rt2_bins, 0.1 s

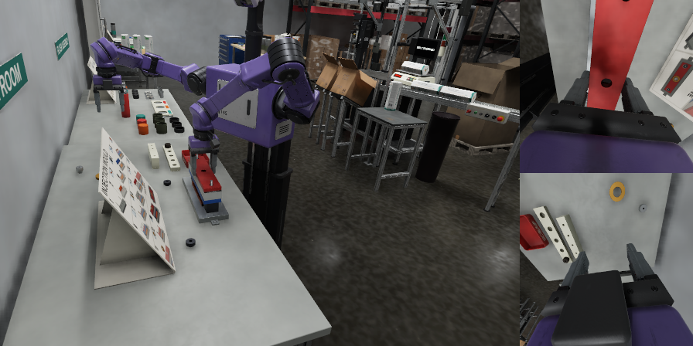R 401 -400 249, 1 1 -100, 87 -50 0, 72. L 329 36 115, 0 0 -100, 86 -51 0, 58. Base. Camera 1070 808 635, -73 -52 -44, -61 79 8

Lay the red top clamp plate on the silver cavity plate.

0 128 128 128 128 128 128 60 128 128 128 128 128 128 125 128 128 128
